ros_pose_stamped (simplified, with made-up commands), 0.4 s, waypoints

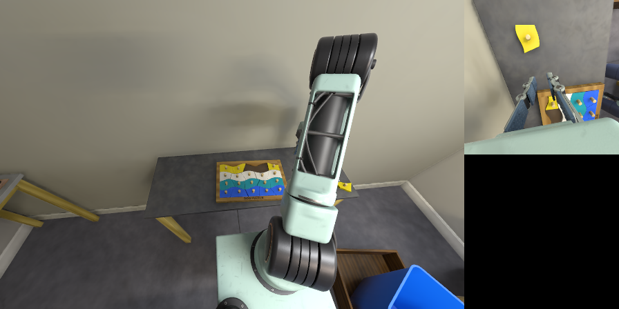R 478 -270 96, -3 0 -100, -100 -8 3, 28. Base. Camera -5 128 742, 62 -6 -78, -10 -99 0
pose: {position: {x: 0.4777, y: -0.2696, z: 0.0956}, orientation: {x: 0.734, y: -0.679, z: -0.011, w: 0.009}}
gripper: {position: 0.0281}
base: {forward: 0.0000, left: 0.0000, turn_left: 0.000}

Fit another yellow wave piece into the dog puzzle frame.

pose: {position: {x: 0.4924, y: -0.3676, z: 0.0762}, orientation: {x: 0.732, y: -0.681, z: -0.004, w: 0.001}}
gripper: {position: 0.0287}
base: {forward: -0.0002, left: -0.0001, turn_left: 0.000}
